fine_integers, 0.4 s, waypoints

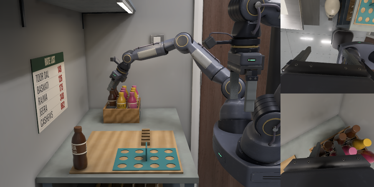R 684 -494 188, 51 -24 -82, -43 -90 0, 45. L 218 381 336, 0 0 -100, 0 -100 0, 110. Base. Camera 437 1048 510, 5 -97 -23, -100 -5 -2
68353,-49440,18759,28115,-6340,8733,4526,21793,38072,33590,-31412,-1,33,11000,0,0,0

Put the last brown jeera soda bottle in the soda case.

68663,-42446,21272,28105,-6329,8748,4526,21786,38074,33591,-31423,0,30,11000,-2,1,1
